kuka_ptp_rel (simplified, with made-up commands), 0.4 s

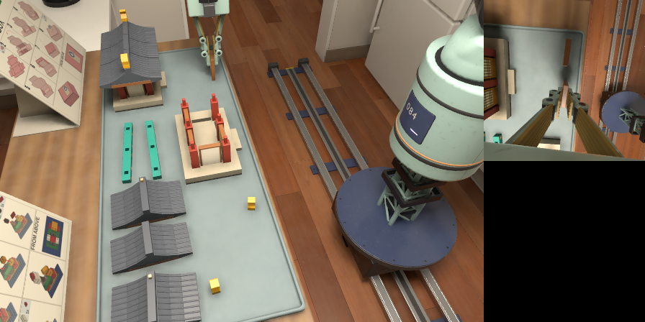R joints 30 44 107 0 28 64, 677 -375 82, 0 0 -100, -100 8 0, 11. Torso joints 151. Camera 820 652 771, -15 -63 -76, -97 23 0

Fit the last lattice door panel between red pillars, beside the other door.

PTP_REL {A1 -0.34, A2 -2.24, A3 -0.12, A4 -0.05, A5 2.36, A6 0.39}
GRIP(0.0)
